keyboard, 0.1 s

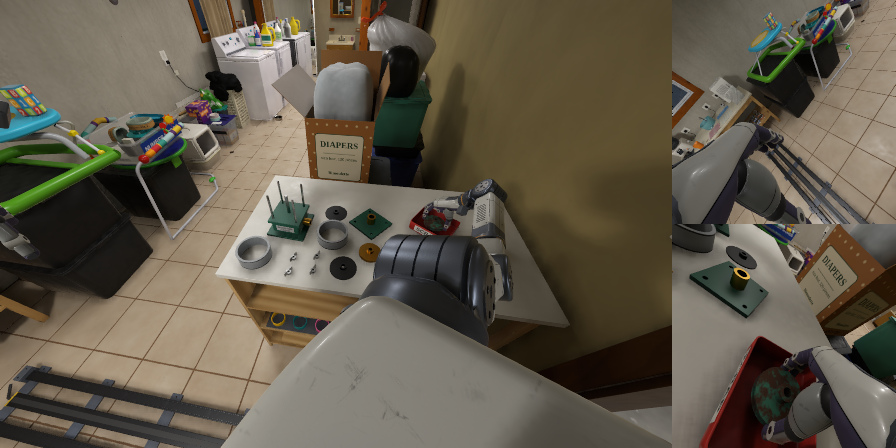R 392 622 618, 0 100 0, -62 0 78, 71, tips 14 7 126, 24 93 126, 6 93 126, -10 43 56, -22 42 50. L -487 255 225, 0 100 0, 85 0 -52, 96, tips 15 12 123, 21 -106 124, 4 -106 125, -13 -107 122, -28 -104 102. Base. Head -58 46. Camera 660, 0 72 70, 100 0 0

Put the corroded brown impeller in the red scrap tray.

R> f6 x15
